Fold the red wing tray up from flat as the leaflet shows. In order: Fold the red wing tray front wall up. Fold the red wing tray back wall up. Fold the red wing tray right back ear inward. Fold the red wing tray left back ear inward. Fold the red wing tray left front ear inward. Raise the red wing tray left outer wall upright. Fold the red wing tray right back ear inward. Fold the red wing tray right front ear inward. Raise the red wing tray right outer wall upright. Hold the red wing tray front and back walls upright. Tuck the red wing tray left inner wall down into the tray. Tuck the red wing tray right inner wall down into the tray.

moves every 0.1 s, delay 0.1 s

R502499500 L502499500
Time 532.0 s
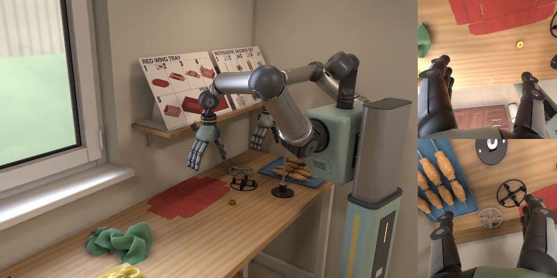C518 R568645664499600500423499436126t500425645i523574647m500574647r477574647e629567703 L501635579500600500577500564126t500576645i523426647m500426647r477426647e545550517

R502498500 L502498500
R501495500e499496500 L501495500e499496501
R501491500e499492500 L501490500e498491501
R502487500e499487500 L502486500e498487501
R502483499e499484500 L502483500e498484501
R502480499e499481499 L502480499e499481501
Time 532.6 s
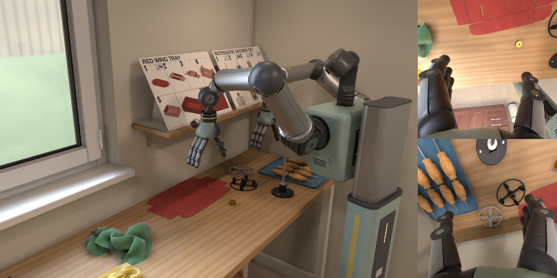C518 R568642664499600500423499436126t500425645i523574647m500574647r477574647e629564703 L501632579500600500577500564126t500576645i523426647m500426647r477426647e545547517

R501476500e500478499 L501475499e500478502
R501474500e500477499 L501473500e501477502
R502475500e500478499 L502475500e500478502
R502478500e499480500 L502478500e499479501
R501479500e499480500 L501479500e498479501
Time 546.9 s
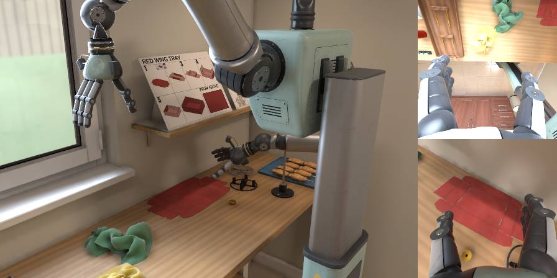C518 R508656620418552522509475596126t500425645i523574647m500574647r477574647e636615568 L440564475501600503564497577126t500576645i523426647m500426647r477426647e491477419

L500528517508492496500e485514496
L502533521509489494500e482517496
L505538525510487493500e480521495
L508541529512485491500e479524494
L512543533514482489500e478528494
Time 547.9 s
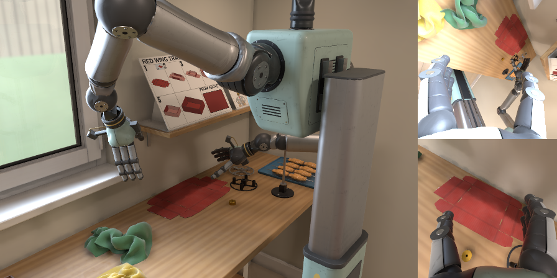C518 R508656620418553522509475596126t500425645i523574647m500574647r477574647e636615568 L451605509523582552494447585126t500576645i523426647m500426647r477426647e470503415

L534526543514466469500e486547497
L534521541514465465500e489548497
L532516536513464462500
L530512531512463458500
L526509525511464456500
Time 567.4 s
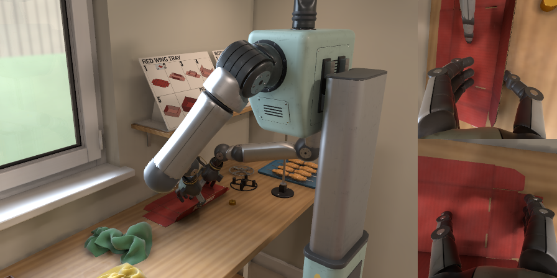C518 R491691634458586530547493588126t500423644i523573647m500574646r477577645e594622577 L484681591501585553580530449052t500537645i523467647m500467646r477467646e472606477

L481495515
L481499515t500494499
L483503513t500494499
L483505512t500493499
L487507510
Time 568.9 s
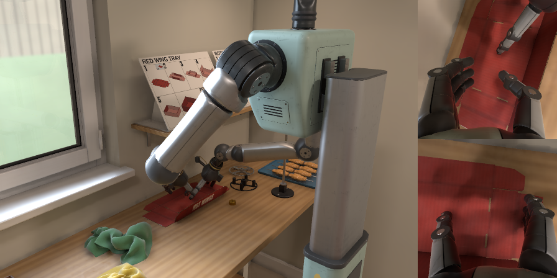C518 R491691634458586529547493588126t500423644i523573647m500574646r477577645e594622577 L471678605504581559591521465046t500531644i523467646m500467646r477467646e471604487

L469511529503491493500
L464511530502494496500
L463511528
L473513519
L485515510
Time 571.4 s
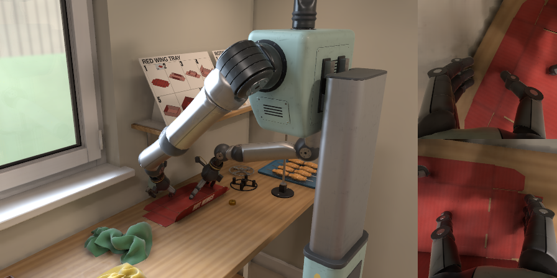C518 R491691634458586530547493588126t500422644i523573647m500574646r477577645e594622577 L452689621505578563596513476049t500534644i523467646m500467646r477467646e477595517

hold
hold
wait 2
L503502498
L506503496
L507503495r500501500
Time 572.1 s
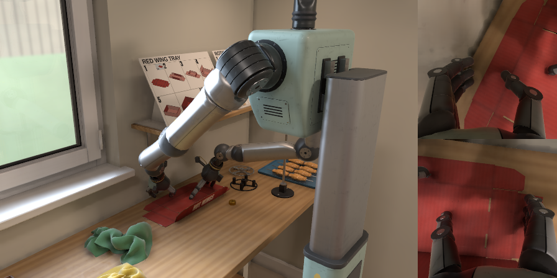C518 R491691634458586529547493588126t500422644i523573647m500574646r477577645e594622577 L452689621505578563596513476050t500535645i523467646m500467646r477466647e476596515

L507503495r500503500
L507503495
L505502496r500504499
L503502498r500505499
hold
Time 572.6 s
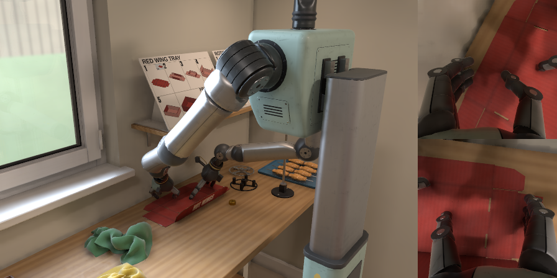C518 R491691634458586530547493588126t500422644i523573647m500574646r477577645e594622577 L456689618505578563596514476050t500535645i523467647m500467646r477465647e476600509

hold
L501502499r500505500
L503502498
Lr500506499
Lr500508499
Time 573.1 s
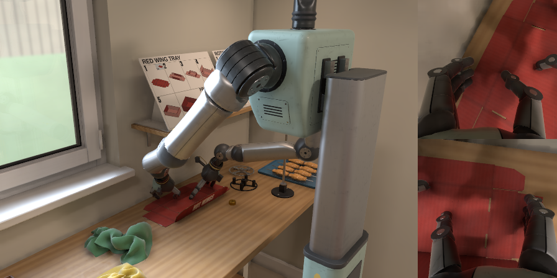C518 R491691634458586529547493588126t500422644i523573647m500574646r477577645e594622577 L457689617505578563596514476050t500535645i523467646m500467646r477463647e476601507

Lr500509498
Lr500510498
Lr500511498
L503502498
L506502497r500512498
L505501498r500513497
L503499499r500516497
L502497499r500518496
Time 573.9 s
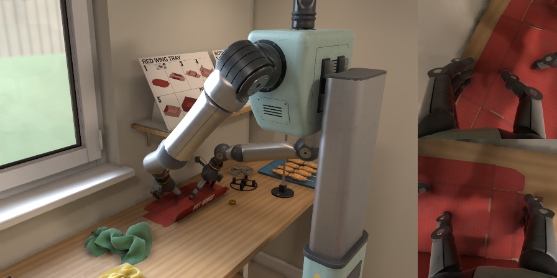C518 R491691634458586529547493588126t500422644i523573647m500574646r477577645e594622577 L458689617505578563596514476050t500535645i523467646m500467646r477460648e476602506

L502496499r500519496
L502494498r500520495
L503493497r500521495
L505492497r500521495
L506491496r500522495
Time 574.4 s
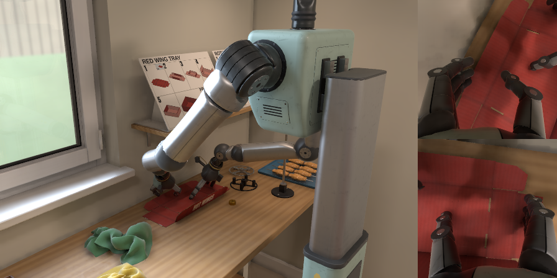C518 R491691634458586529547493588126t500422644i523573647m500574646r477577645e594622577 L457685617505577563596514476050t500535645i523467646m500467646r477462647e475602504

L507491495r500522495
L507492494r500523494
L508494494
L507496495r500522494
L497501504r500521495
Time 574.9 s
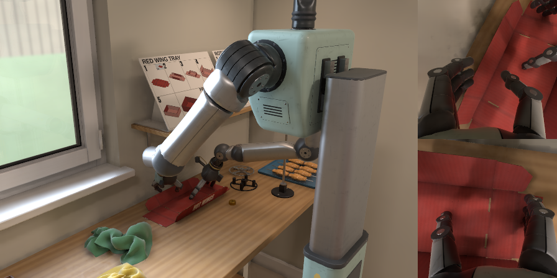C518 R491691634458586529547493588126t500422644i523573647m500574646r477577645e594622577 L459679615504577563596515476050t500535645i523467646m500467646r477467646e474603498

L486508514
L484516516
L485519512r500495502
L491513506r500485505
L496505503r500483505
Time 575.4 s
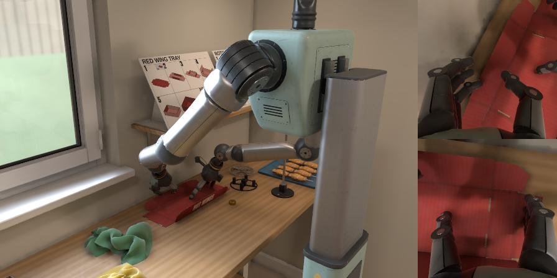C518 R491691634458586529547493588126t500422644i523573647m500574646r477577645e594622577 L454685620505578562596513476050t500535645i523467646m500467646r477483643e475599509

Lr500486503
Lr500493501
L499500501r500497500
hold
L499505500
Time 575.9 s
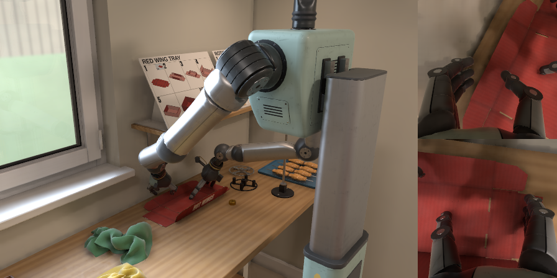C518 R491691634458586529547493588126t500422644i523573647m500574646r477577645e594622577 L453685620505578563596513476050t500535645i523467646m500467646r477467647e475598511

L499511500
L500512501
L501507500
L505503497
L509502493
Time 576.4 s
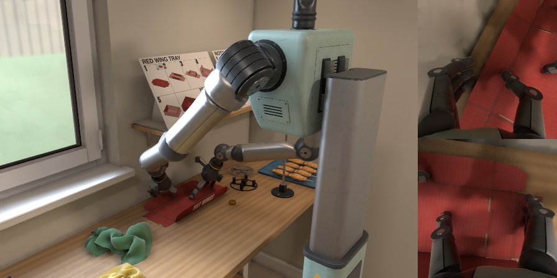C518 R491691634458586529547493588126t500422644i523573647m500574646r477577645e594622577 L454689620505578562596513476050t500535645i523467646m500467646r477467647e477598513

L510498493
L508493495r500501500e495505483
L508489496r500503500
L510487494r500505500
L509489494r500506499
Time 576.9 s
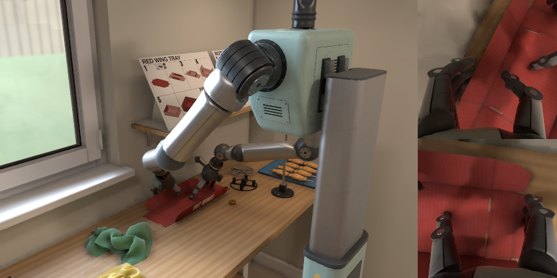C518 R491691634458586529547493588126t500422644i523573647m500574646r477577645e594621577 L458684616505578563596513476050t500535645i523467646m500467647r477463647e475602504

L505495498
Lr500507499
Lr500507499
hold
L504499498r500507499
L512495493
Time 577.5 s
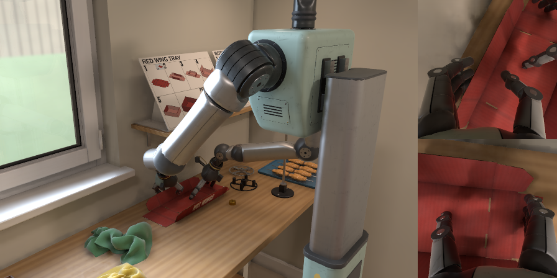C518 R491691634458586529547493588126t500422644i523573647m500574646r477577645e594621577 L460682615505578562596513476050t500535645i523467646m500467647r477466647e475603500

L517495490r500507499
L518498489
L518501489
L516504490
L513506492r500508499
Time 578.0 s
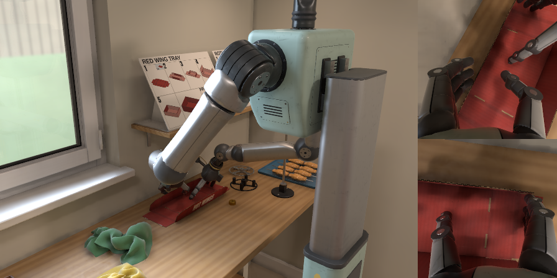C518 R491691634458586529547493588126t500422644i523573647m500574646r477577645e594621577 L467680609504578563596514476050t500535645i523467646m500467646r477466647e476607491

L510508493
L507507496
L504505498
L494498504501500499500r500508499
L481488514503500499500
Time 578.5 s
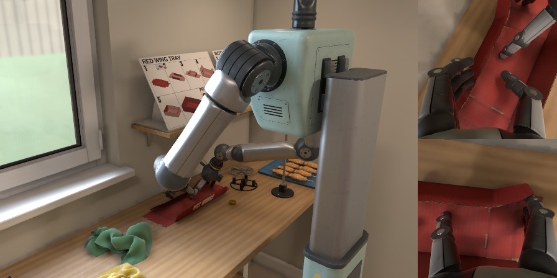C518 R491691634458586529547493588126t500422644i523573647m500574646r477577645e594621577 L472682606504578563596514476050t500535645i523467646m500467646r477466647e478609487

L468481517503499499500e486488513
L462483507500496500500e483487508
L459488493496493500500r500501500
L462494481493492501500r500495501
L463500476491491501500r500494501
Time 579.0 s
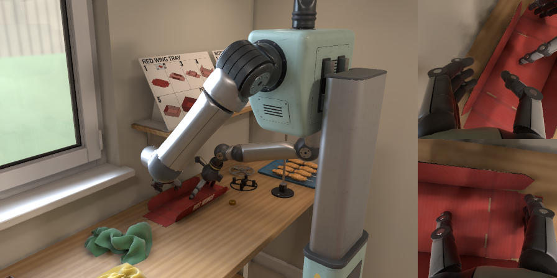C518 R491691634458586529547493588126t500422644i523573647m500574646r477577645e594621577 L456675609501577563597513482050t500535645i523467646m500467646r477474646e472604490

L465507475490491501500
L473519482492493501500r500497500
L487535492
L497534499499499501500r500499500
L500517502
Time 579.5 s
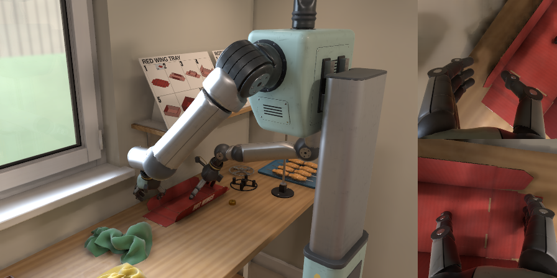C518 R491691634458586529547493588126t500422644i523573647m500574646r477577645e594621577 L441683598493585552599513492050t500535645i523467646m500467646r477468647e470602490

hold
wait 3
L500501501
hold
L500501502
hold
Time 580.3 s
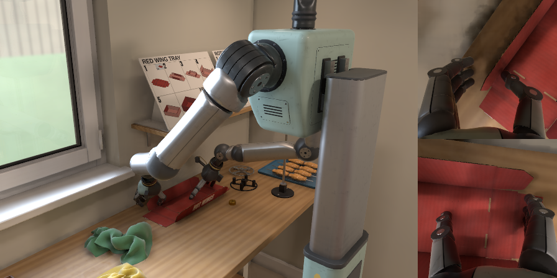C518 R491691634458586529547493588126t500422644i523573647m500574646r477577645e594621577 L441687598492585552599514493050t500535645i523467646m500467646r477468647e471603491

hold
hold
L512500493500496499500e502505486
L524500487499492499500e507511474
L528501487499488499500
L527500493499486498500
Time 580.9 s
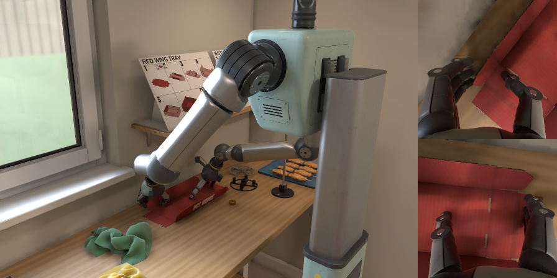C518 R491691634458586529547493588126t500422644i523573647m500574646r477577645e594621577 L446687595490585551599513498050t500535645i523467646m500467646r477468647e472605486

L527499499499485498500
L528498505499485498500
L527499511499485498500
L523500516500486499500
L518500519500491499500i500502500
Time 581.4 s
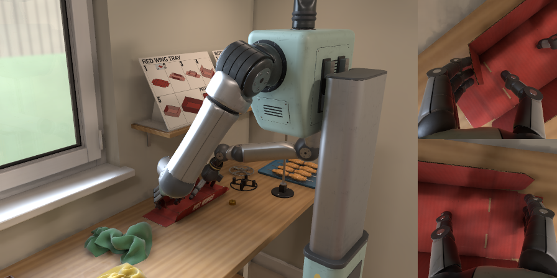C518 R491691634457586529547493588126t500422644i523573647m500574646r477577645e594622577 L461685594479586546596509526050t500535645i523466647m500467646r477467647e482612482

L514501520500495500500e506500519
L508501522500498500500i500503500
L503501520
L500500514
L500499503
